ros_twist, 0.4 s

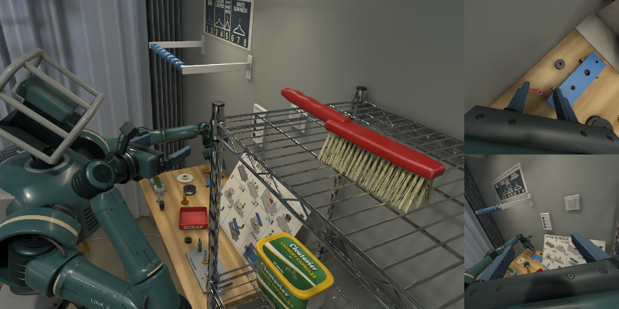R 325 -84 499, 63 77 -7, 77 -63 0, 110. L 572 515 63, 36 -31 -88, -65 -76 0, 46. Base. Camera 332 -787 850, 19 86 -47, 98 -19 5

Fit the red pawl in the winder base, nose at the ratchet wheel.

right_twist: {linear: {x: 0.000, y: 0.000, z: 0.000}, angular: {x: 0.00, y: 0.00, z: 0.00}}
right_gripper: {position: 0.110}
left_twist: {linear: {x: -0.002, y: 0.003, z: -0.086}, angular: {x: -0.08, y: -0.12, z: 0.15}}
left_gripper: {position: 0.024}
cmd_vel: {linear: {x: 0.000, y: 0.000}, angular: {z: 0.000}}
